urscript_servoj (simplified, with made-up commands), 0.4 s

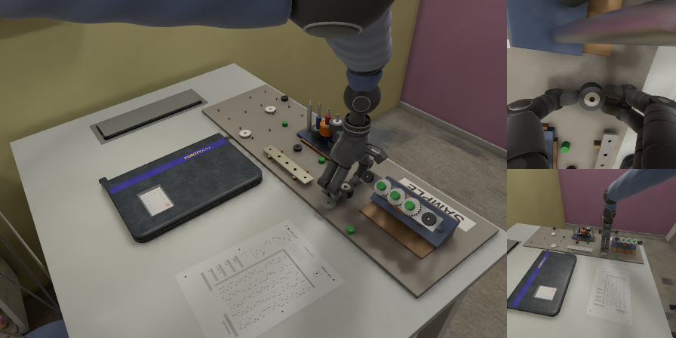R joints 83 84 -117 85 -60 4 -54, 493 -822 21, -6 4 -100, -82 57 8, 34, tips 0 -31 159, 15 26 161, -15 26 161. Torso joints 790. Base. Camera -230 -836 705, 72 25 -65, 27 -96 -7
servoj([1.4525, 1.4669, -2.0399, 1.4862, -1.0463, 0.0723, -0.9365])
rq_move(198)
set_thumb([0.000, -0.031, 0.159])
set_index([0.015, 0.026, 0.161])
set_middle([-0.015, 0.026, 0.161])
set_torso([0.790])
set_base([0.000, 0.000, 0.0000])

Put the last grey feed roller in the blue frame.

servoj([1.4575, 1.4710, -2.0350, 1.4896, -1.0563, 0.0707, -0.9381])
rq_move(226)
set_thumb([0.000, -0.025, 0.157])
set_index([0.015, 0.022, 0.159])
set_middle([-0.015, 0.023, 0.159])
